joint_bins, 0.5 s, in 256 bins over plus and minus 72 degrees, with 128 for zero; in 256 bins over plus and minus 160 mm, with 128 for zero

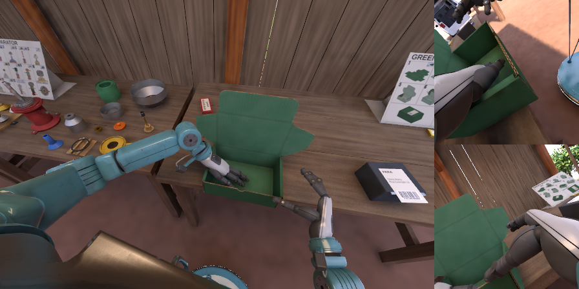R joints -18 12 -16 121 11 0 64, 422 -98 899, 57 81 -16, 81 -52 27, 96, tips 15 -12 123, 21 104 125, 4 105 126. L joints 40 37 -50 101 67 -71 -32, 422 131 776, -10 9 -99, -22 97 11, 32, tips 55 -104 74, 27 -144 96, 4 -158 95. Torso joints 283. Base. Head 20 50. Camera 149 26 1333, 61 22 -76, 34 -94 0

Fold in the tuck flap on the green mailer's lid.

170 177 110 107 135 161 160 191 128 140 129 128 113 129 128 116 128 128 128 128 128 128 128 128 43 128 128 128 128 128 129 128 132 131 128 128 128 128 128 128
